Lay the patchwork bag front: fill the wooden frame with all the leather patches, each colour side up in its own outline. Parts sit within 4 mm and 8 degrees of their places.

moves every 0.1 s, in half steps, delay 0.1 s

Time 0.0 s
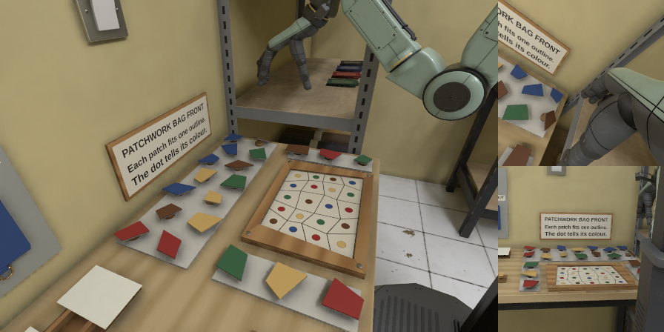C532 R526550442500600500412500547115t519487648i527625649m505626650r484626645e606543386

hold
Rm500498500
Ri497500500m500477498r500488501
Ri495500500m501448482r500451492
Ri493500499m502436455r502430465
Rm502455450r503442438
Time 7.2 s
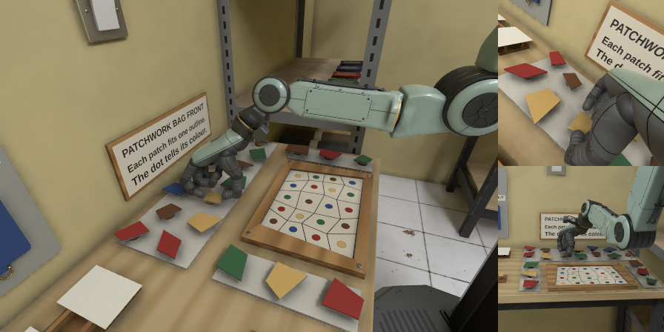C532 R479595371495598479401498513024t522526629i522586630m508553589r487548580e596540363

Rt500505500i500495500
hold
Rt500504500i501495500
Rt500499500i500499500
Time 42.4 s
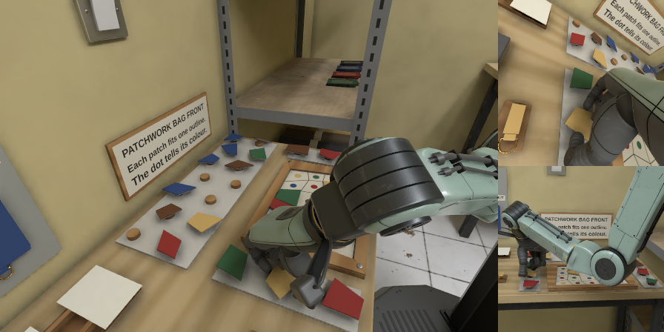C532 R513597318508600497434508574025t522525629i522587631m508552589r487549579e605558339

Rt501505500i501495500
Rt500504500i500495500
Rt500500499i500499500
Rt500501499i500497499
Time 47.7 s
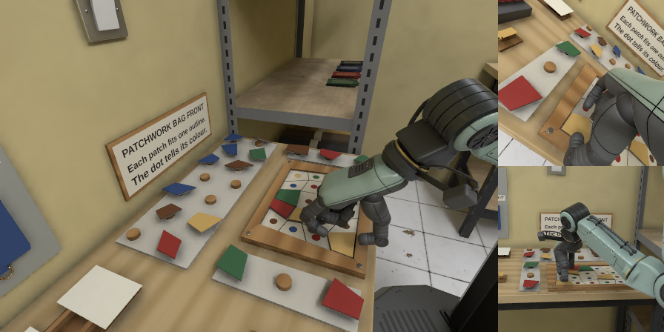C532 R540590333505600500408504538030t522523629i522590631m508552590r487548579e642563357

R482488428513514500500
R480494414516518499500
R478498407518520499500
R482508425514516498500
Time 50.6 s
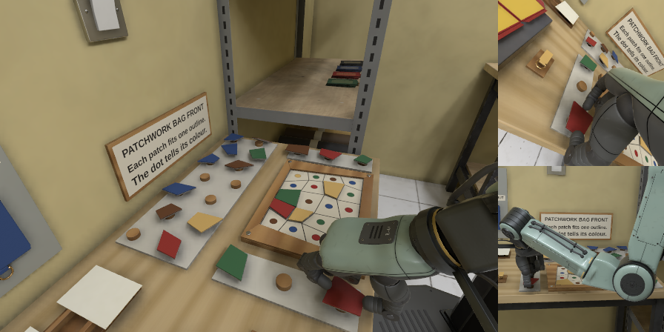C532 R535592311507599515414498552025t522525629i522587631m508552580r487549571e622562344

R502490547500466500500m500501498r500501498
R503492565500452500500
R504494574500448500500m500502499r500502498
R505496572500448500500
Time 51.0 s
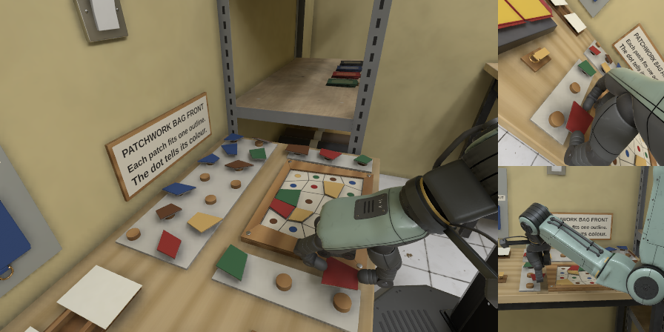C532 R535590324502599516402499521026t522525629i522587631m508553577r487551568e634563354

R504498566499450502500
R503500558499456502500
R503500555502458501500
R503500555502460501500
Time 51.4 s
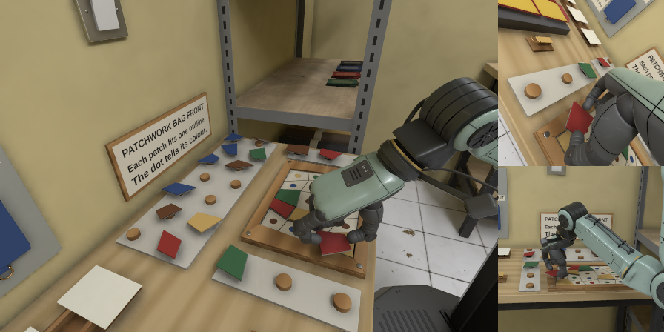C532 R536590336497599515401499490026t522525629i522587631m508554576r487552567e646562357

R503500555502460501500
R503502555500460500500
R503502555500462500500
R503504555500460500500
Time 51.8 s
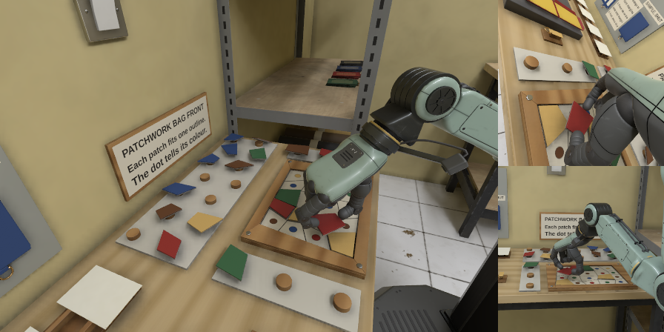C532 R536590348492599513408498460026t522525629i522587631m508554576r487552567e647562353

R503504558500456500500
R502504560503456500500
R503506565503452500500
R504508574501444498500
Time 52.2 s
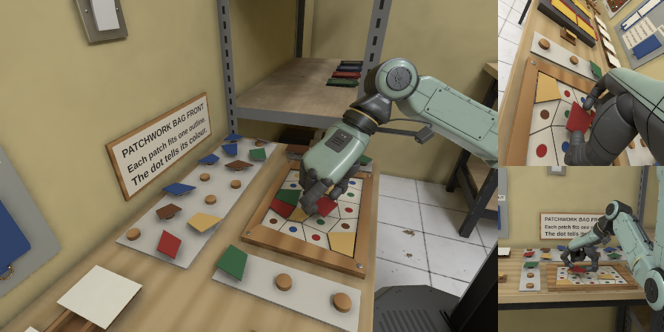C532 R537591362487599510430498429026t522525629i522587631m508554576r487552567e638563353

R502508580501442498500
R502508580500442497500
R502510570500448497500
R502514550501464498500
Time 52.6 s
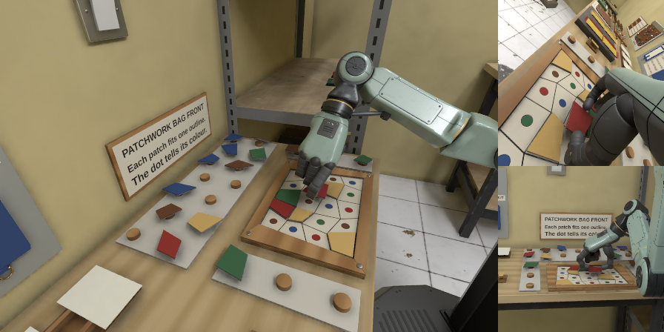C532 R537593377484599504461497408026t522525629i522587631m508554576r487552567e621562363

R502514527502480497500
R501506508502492497500
hold
hold
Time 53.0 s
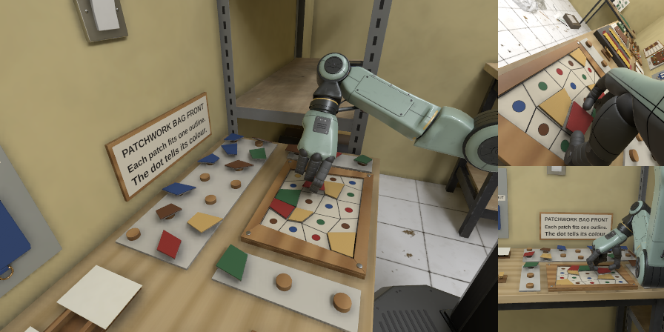C532 R538595382484599502474498403026t522525629i522587631m508554576r487552567e618561365

hold
R498504499500502497500
R497508500499504494500
R499508502
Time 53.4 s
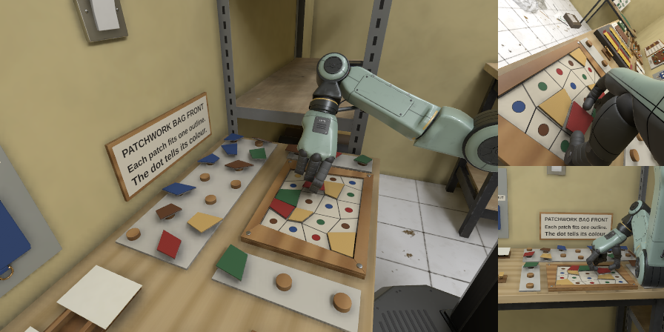C532 R538595382486599502473498404026t522525629i522587631m508554576r487552567e617561366

R500506500
hold
hold
hold
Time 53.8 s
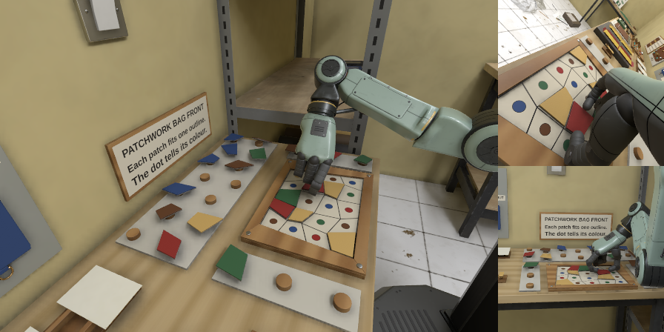C532 R538596382487599502472498404026t522525629i522587631m508554576r487552567e618561365

Rt501504499i501496499
Rt500499500i500499500
Ri500501500
hold
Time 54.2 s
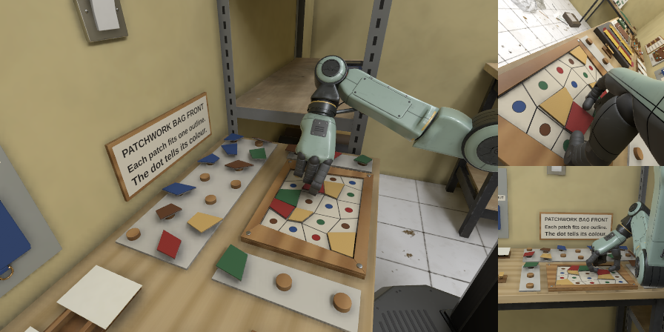C532 R538596382487599502472498404027t522524629i522586631m508554576r487552567e618561365

Rt500498500i500503500m500500501r500499501
Ri500503500m500499506r500498506
Rm500500507r500496508
Rm500500507r500497508
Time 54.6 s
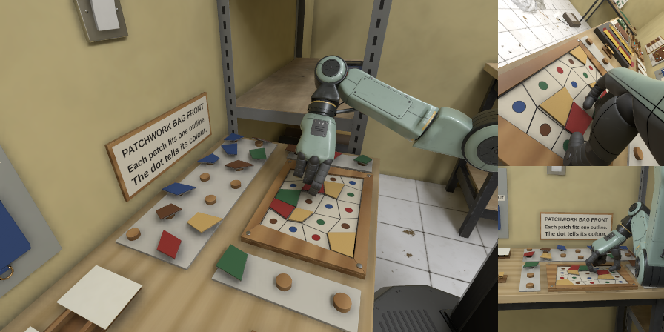C532 R538596382487599502472498404030t522523629i522590631m508553581r487549572e618561365

R500498500m500500507r500499506
R500494500m500499506r500500504
R500488500
R500484500r500500502
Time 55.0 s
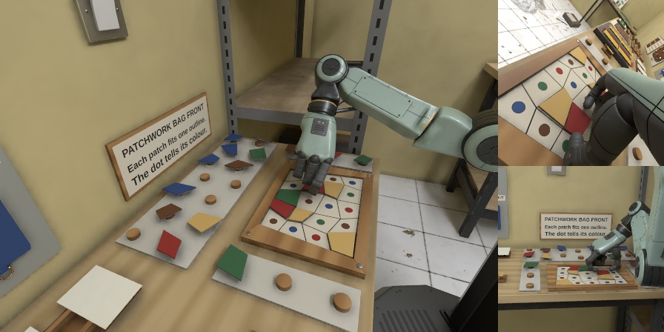C532 R538594382487599502472498404030t522522629i522590631m508553589r487548579e617561366

R507480500500504500500t500503499i500497499m500500501
R517478501501510498500t500501500i500498500
R539480502503520500500t500503500i500497499m500500498r500501498
R565484507506532499500t500501500i500498500m500500501r500501500
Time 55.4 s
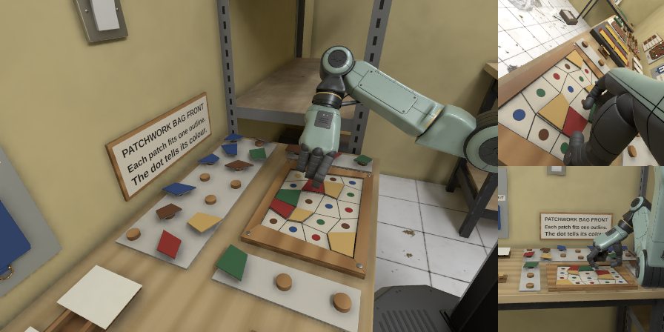C532 R542590383487599504465499406027t522524629i522588630m508553589r487548579e621562364

R585488517507542498500t500502499m500500501
R595492530507548498500t500504499i500496499m500500499r500500499
R593496546508546496500t500501500i500499500m500500499r500499500
R586500561506542495500i500501500m500500501
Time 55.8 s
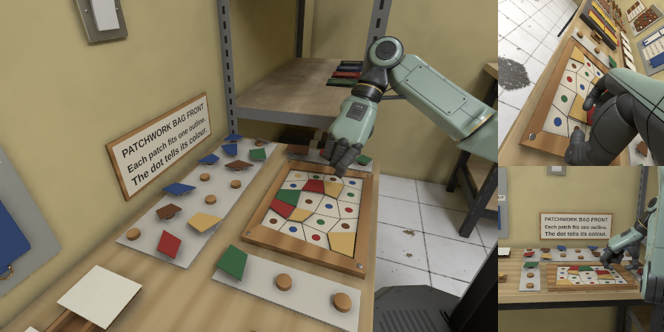C532 R564588391492599514433505426022t522527628i522585630m508552589r487548579e637563351

R575504573506536495500m500500501r500500501
R559508578506528495500
R542514567504520495500
R525518547502512497500
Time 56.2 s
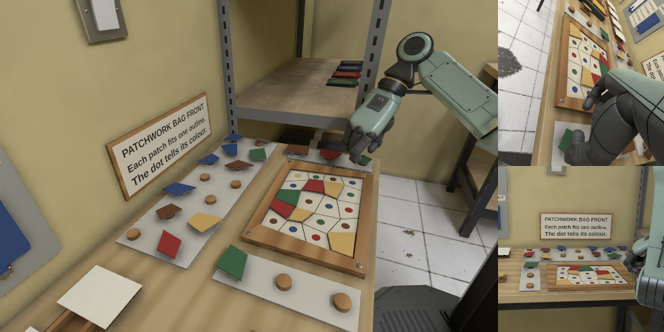C532 R575590405496599517420507440024t522527629i522586630m508553590r487549580e637563349

R513516525
hold
hold
hold
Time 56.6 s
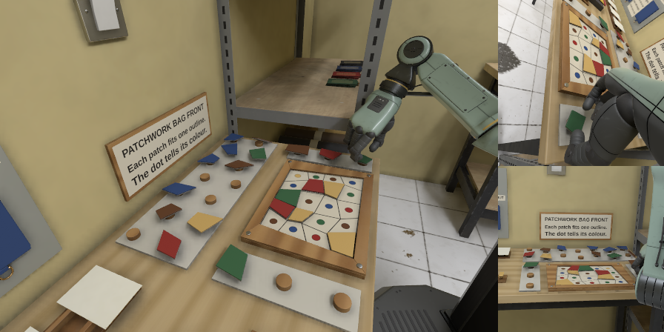C532 R577592408497598518419508442024t522527629i522586630m508553590r487549580e637563349

hold
R500510500
R500518500501502498500
R501518498
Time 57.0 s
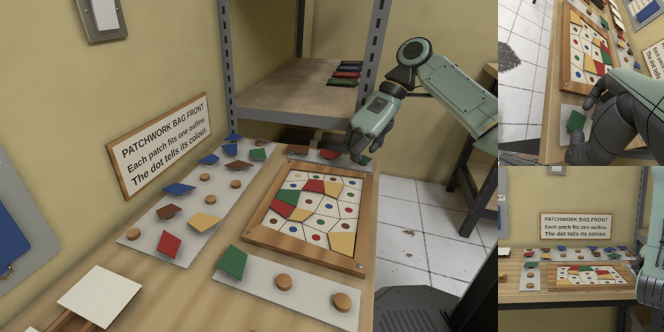C532 R577594408498598518419509442024t522527629i522586630m508553590r487549580e637563348

R501514498
R500510500
R500506500t500502500i500499500
Rt500505500i500495500
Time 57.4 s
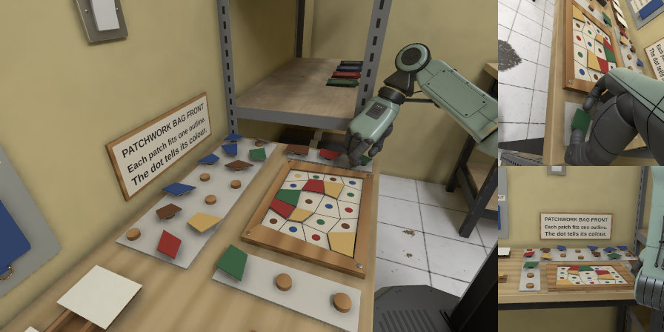C532 R577596408498598518419509442024t522527629i522586630m508553590r487549580e638563347

R500500500
Ri500495500
Ri500495500
Rt500499499i500499499
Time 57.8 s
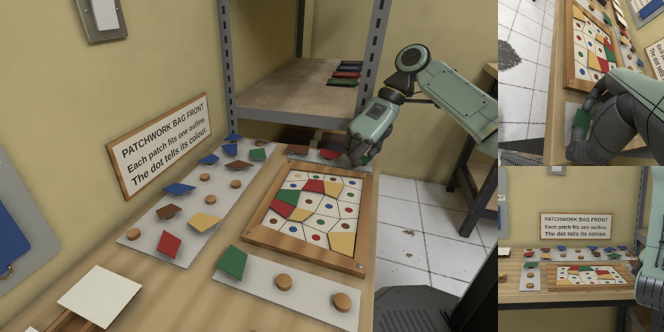C532 R577596408498598518419509442017t522530629i523581631m508553590r487549580e638563347

Rt501502498i501497498m500500497r500500497
Rt501506498i501495498m500499496r500500496
Rm500500496
R500496500t500507498i501493499m500500496r500500497
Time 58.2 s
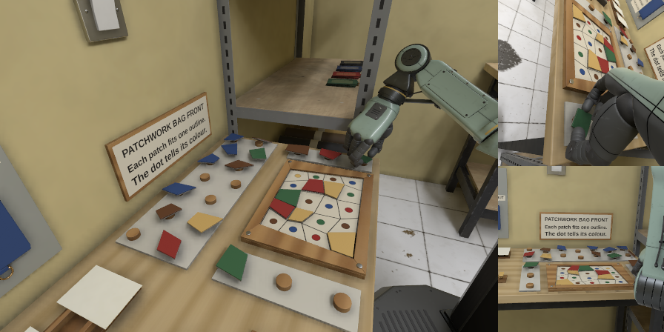C532 R577596408498598518419509442016t523531629i523580629m508552586r487549576e638563347

R500490500m500500496r500500497
R500480500t501508497i501493498m500500496r500500497
R498474499t501508497m500500496r500501497
R490476497500506500500t501508497i501493498m500500496r500501497
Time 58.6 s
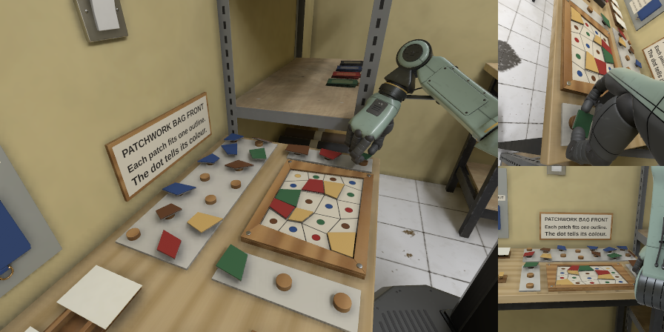C532 R577592408498598518419509442016t522531629i524579630m508552581r487549572e637563348

R478482493499516502500
R459486484499530502500m500501497r500501497
R444490475500542500500
R436496471500550500500
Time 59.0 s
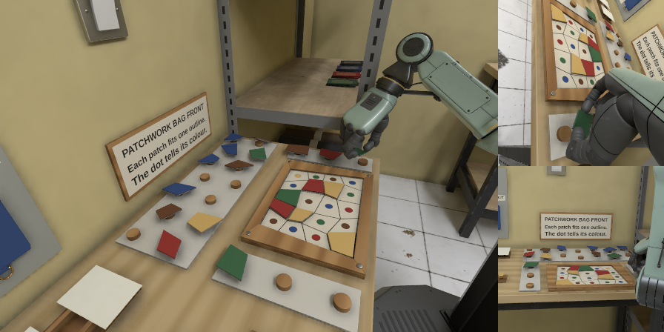C532 R567589404504598518407510465016t522531630i524579630m508553576r487550569e639563347

R436500471500550503500t501508496m500501499r500501498
R436502471500550503500
R436504471500550503500
R435508473502550501500
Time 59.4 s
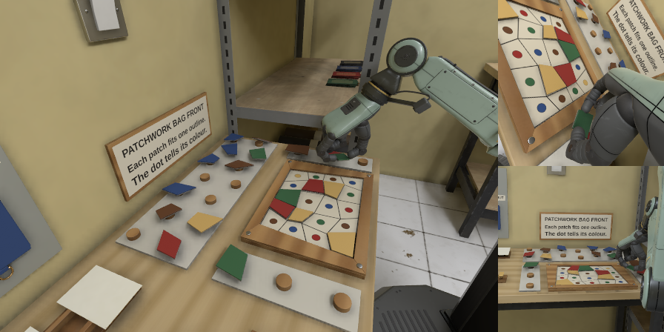C532 R555589398509598516400510498016t523531630i524579630m508554576r487551567e643562347

R437512474502548501500
R441514475500544503500
R456518481500534503500
R476518489500520503500
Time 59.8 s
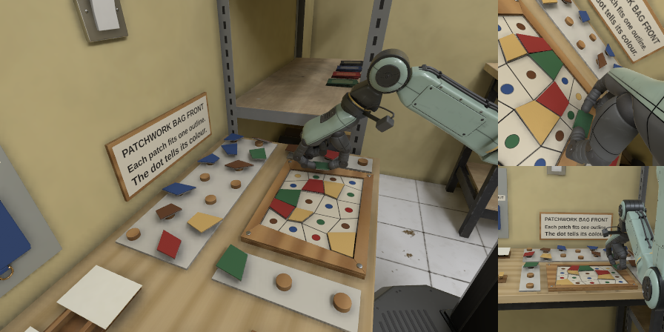C532 R543593393514598512405509530016t523531630i524579630m508554576r487551567e640563352

R491510495
R498504499500502500500
hold
hold
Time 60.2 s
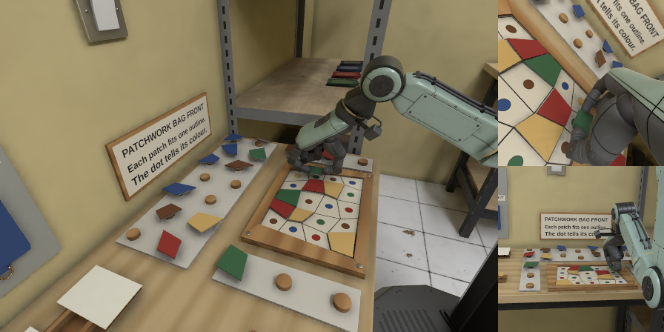C532 R542594393514598512406509534016t523531630i524579630m508554576r487551567e640563352

R500502497503504500500
R498506496504508498500
R498506496504510498500
R498506496504510498500
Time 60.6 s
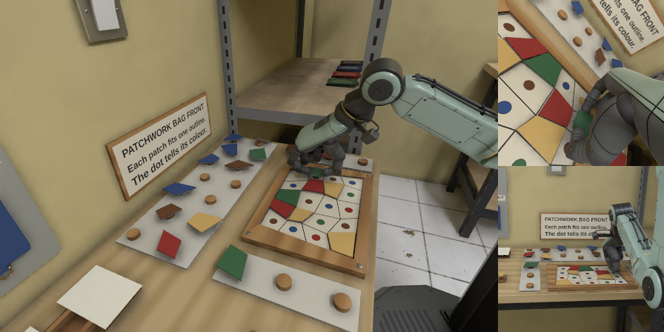C532 R542595392515598513408509539016t523531630i524579630m508554576r487551567e640563352

R498506496501506498500
R498504499
R500502500
hold
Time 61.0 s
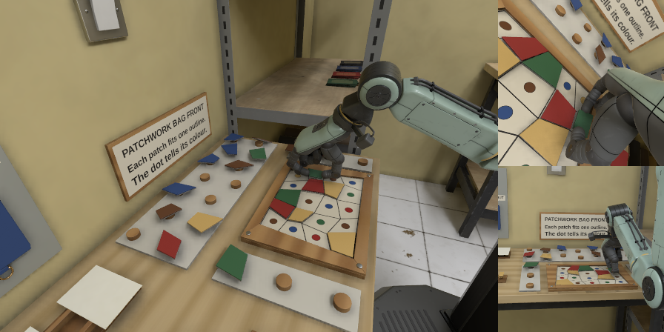C532 R542596392516598514409510541016t523531630i524579630m508554576r487551567e640563352

hold
R500500500500502500500
hold
R500500500500502500500
hold
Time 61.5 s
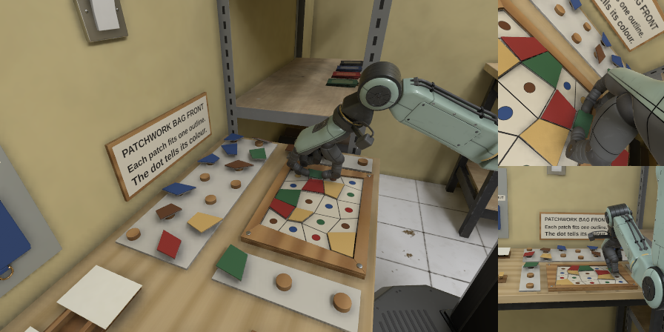C532 R542596392517598513410510543016t523531630i524579630m508554576r487551567e640563352

hold
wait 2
Ri500494499
hold
hold
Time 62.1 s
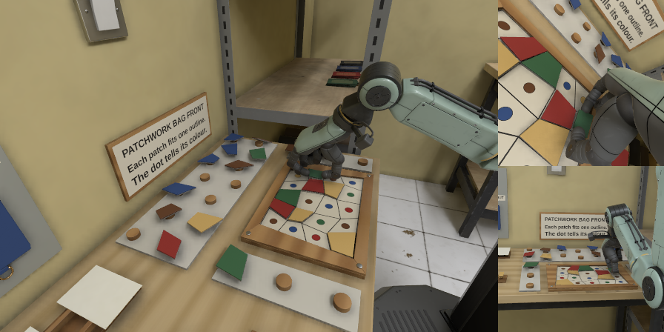C532 R542596392517598513410510543016t523532629i523579631m508554576r487551567e640563352

Rt501504498i501496499
Rt500499500i500499499
Ri500500499
Rt500499500i500501500
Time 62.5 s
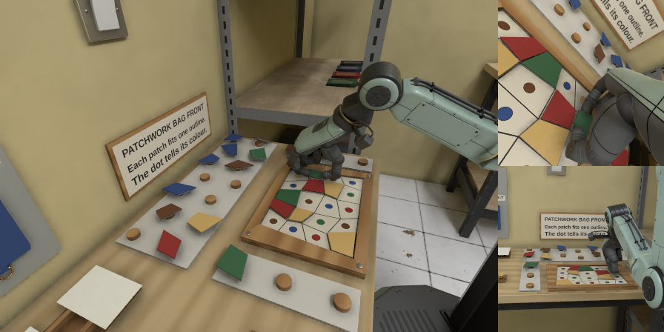C532 R542596392517598513410510543017t523530630i523580630m508554576r487551567e640563352

Rt500499500i500501500
Rt500498500i500502500
Rt500495500i500505500m500500501r500500501
Ri499506500m500499506r500498506
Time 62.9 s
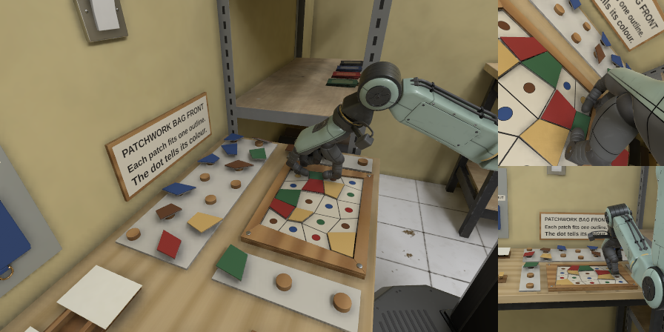C532 R542596392517598513410510543021t523528630i523582631m508554576r487551567e640563352

Rt499497499m500500507r500497508
Rm500500507r500497508
R500498500m500500507r500499506
R500494500m500499506r500500504
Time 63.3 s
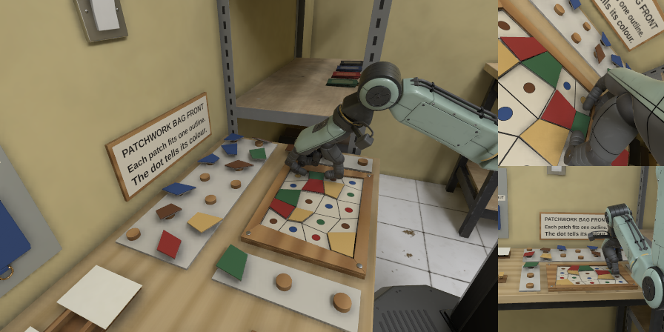C532 R542596392517598513410510543026t522525629i522587631m508553585r487548577e640563352

R500488500m500499504r500501503
R500484500t500501500
R496482495t500498500i500503500m500500501r500500501
R489480484499500502500
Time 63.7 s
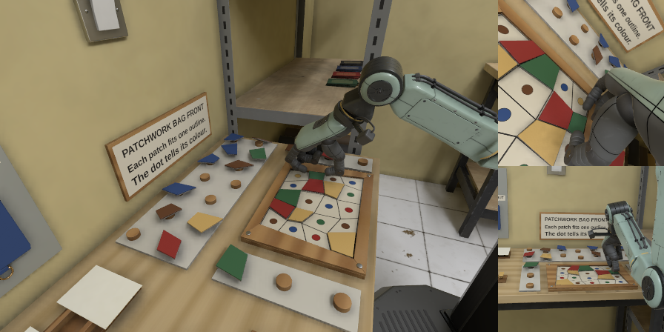C532 R542593391517598513410509543026t522525629i522588631m508553589r487549580e639563353

R474482465496498502500
R454486442493494502500t500499500
R439490422490492503500
R431490412489490504500
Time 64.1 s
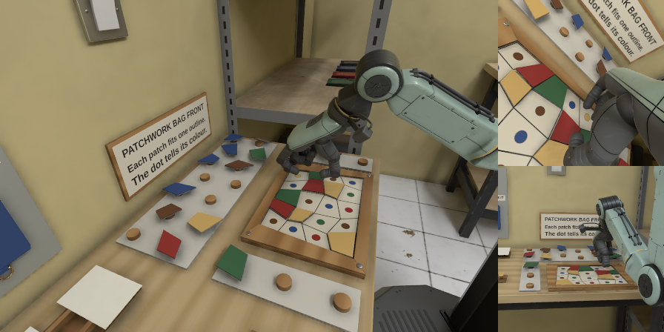C532 R530589377514599509408509538030t522523629i522590631m508553589r487548580e632563354

R430492408489490504500
R430494408488490506500
R428496410486492505500
R427500408486492505500
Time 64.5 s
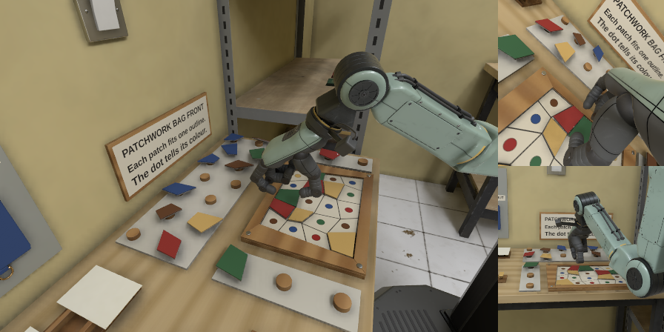C532 R515588356511599502405510531030t522523629i522590631m508553589r487548580e619562354

R427502408488490503500
R428504407488490503500
R430504411488490506500
R435508417488492506500
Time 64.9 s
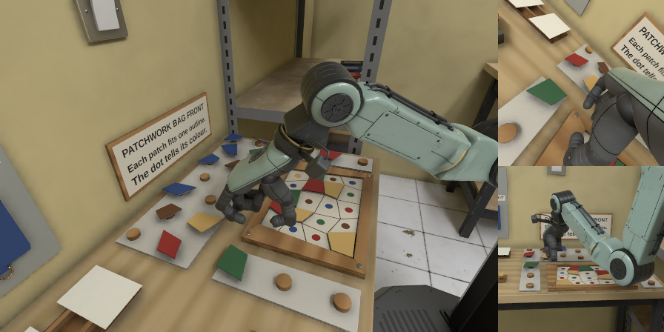C532 R501589338509599495403510524030t522523629i522590631m508553589r487548580e606559350

R449512435489494504500
R466514459493496502500
R483512479496498502500
R495506494
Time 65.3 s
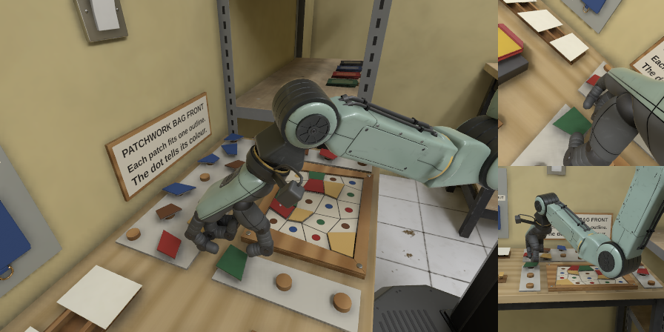C532 R493592328508599491403510520030t522523629i522590631m508553589r487548580e599557347

hold
hold
hold
R501510498
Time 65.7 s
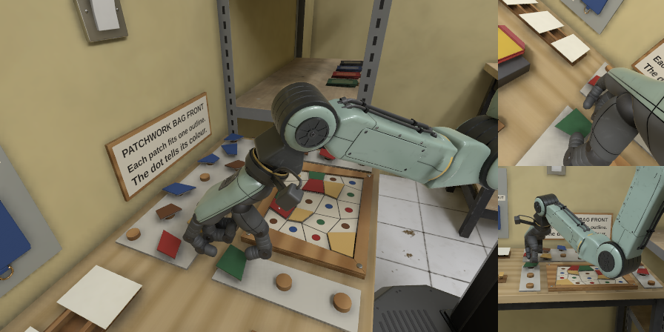C532 R492592328508599490403509520030t522523629i522590631m508553589r487548580e600557347

R501516498
R503518500
R502514501
R500510500
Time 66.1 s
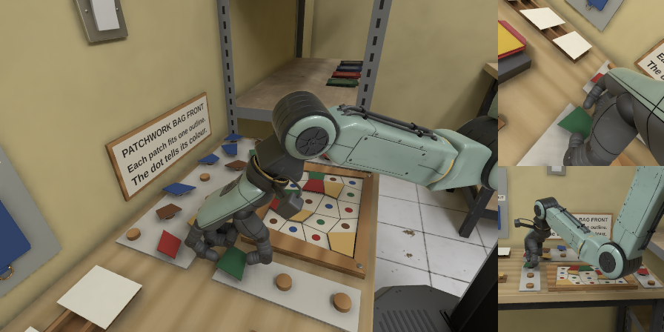C532 R493596328508599490403510520030t522523629i522590631m508553589r487548580e601557347

R500506500t500501500i500499500
R500504500t500505500i500495500
hold
Ri500495500
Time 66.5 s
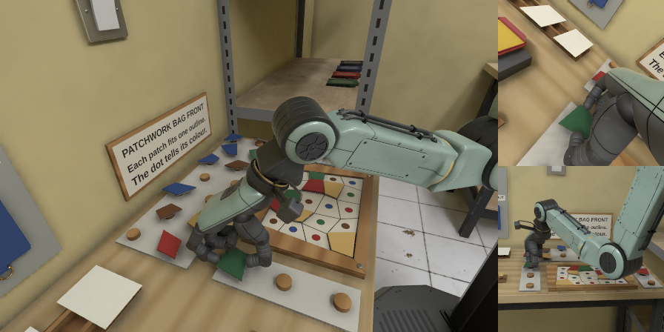C532 R493596328508599490403510520025t522526629i522586631m508553589r487548580e601557348

Rt500499500i500499500
Rt500502499i500497499m500500499r500500499
Rt501506498i501494497m500500496r500500496
Rt501508498i501493497
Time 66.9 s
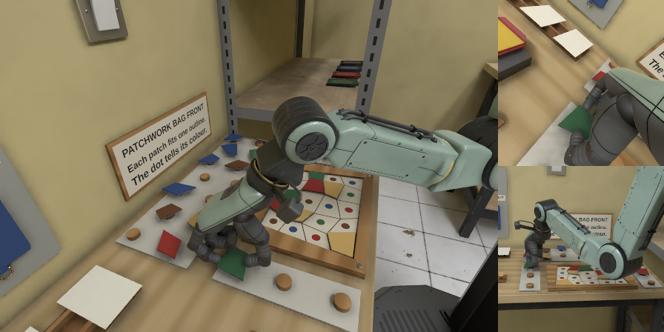C532 R493596328508599490403510520024t522526629i522585630m508553588r487548578e601557348

Rt501507498i501494498m500500496r500500496
R500494500t501508498i501493499m500500496r500500497
R500488500m500500496r500500497
R500480500m500500496r500501497
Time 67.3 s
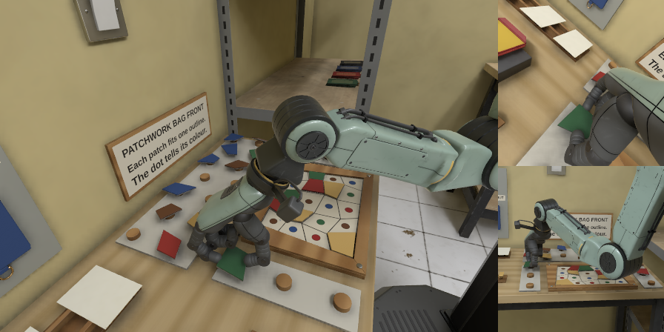C532 R493595328508599490403509520023t522526629i523584630m508553582r487548574e601557347

R502476501500498500500
R506476505500492500500m500500496r500501497
R517480511500482500500
R537486521500464500500m500501497r500501497
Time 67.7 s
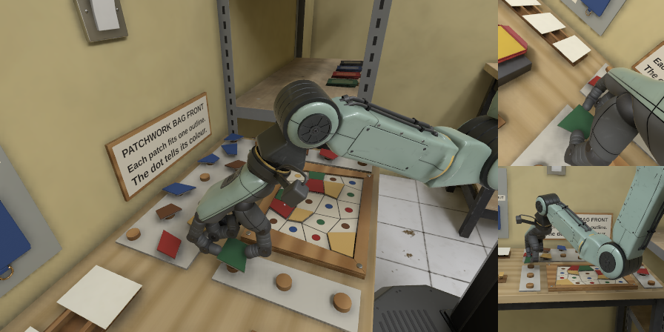C532 R495590329508599491401509513023t522526630i523584630m508553578r487550570e601557348

R554492531500450500500
R565496537498440499500
R568498537498436499500m500500499r500501499
R569500538500434500500
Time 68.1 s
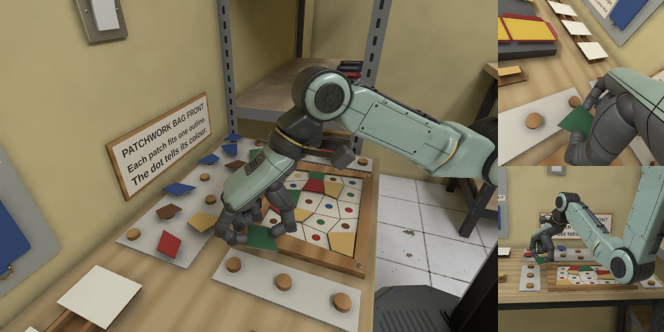C532 R508589336511599495405509471023t522526630i523584630m508554576r487551568e610560354

R571502539501432498500
R574506539500432497500
R575510540500430497500
R572512540500432497500
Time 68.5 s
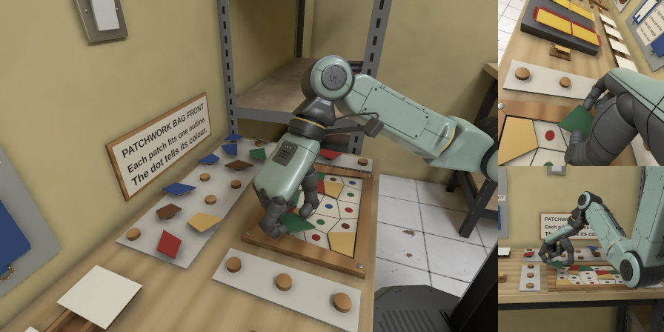C532 R524590345511599501432509428023t522526630i523584630m508554576r487551568e614561357

R568514537500436497500
R552518527500452497500
R532520517501470496500
R517514508501484496500
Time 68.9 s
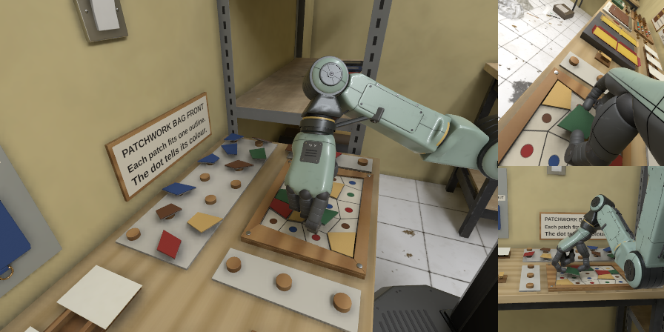C532 R536594351510599505463509407023t522526630i523584630m508554576r487551568e616561359

hold
hold
R497504500498504499500
R497506500497508500500
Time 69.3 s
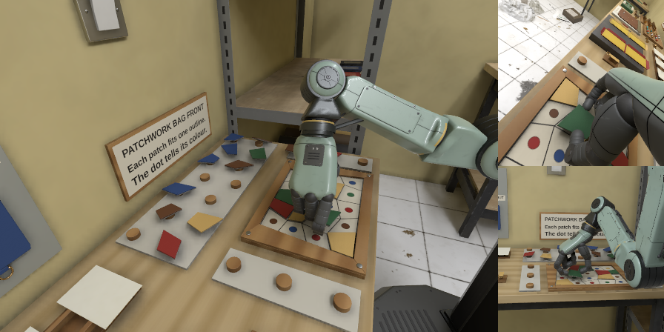C532 R536595351511599505464509407023t522526630i523584630m508554576r487551568e615561359

R497508500496510499500
R498508499496508499500
R498506499
R500504500500502500500
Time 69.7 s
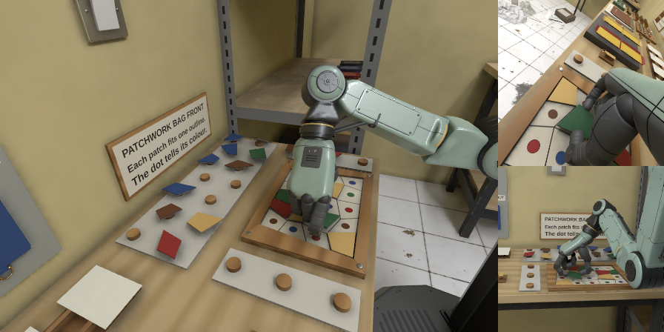C532 R535596351512599502459506409023t522526630i523584630m508554576r487551568e616561359

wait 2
R500500500
hold
Rt501506497i501496499
Rt500502499i500498500
Rt500499500i499500500
